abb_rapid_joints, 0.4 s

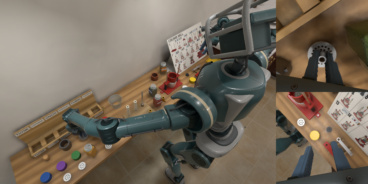R joints 86 95 -74 125 -73 82 -28, 345 -343 252, 17 30 -94, 86 -51 -1, 37. L joints 80 63 -108 50 -76 67 -59, 467 589 34, -1 0 -100, -69 -72 0, 14. Torso joints 412. Base. Camera -95 575 905, 52 -39 -76, -64 -77 -4
T_ROB_R: MoveAbsJ [85.8,94.6,-73.5,124.6,-72.8,82.2,-28.3], vmax, fine, tool0;
T_ROB_R: g_MoveTo 36.8;
T_ROB_L: MoveAbsJ [80.4,62.9,-107.9,49.8,-75.8,67.5,-59.1], vmax, fine, tool0;
T_ROB_L: g_MoveTo 14.4;
Set_torso [411.8];
Set_base [0.0,0.0,0.0];

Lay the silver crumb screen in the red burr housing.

T_ROB_L: MoveAbsJ [93.5,68.5,-105.6,57.9,-82.4,80.7,-55.2], vmax, fine, tool0;
T_ROB_L: g_MoveTo 9.0;
Set_base [0.0,-0.1,0.0];
